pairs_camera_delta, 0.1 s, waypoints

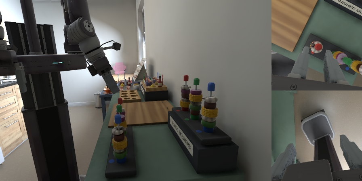R -419 0 463, 4 97 23, -94 12 -32, 94. L -83 -7 553, 41 84 34, 34 20 -92, 32. Base. Camera 317, -4 -97 -23

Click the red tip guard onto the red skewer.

R: position x=+0 y=+0 z=+0 rotation rx=-0.1 ry=-0.2 rz=-0.2 | L: position x=-48 y=-49 z=+12 rotation rx=-0.2 ry=+0.0 rz=-0.1 grip=+40 | base forward=+0 left=+0 turn_left=+0.0
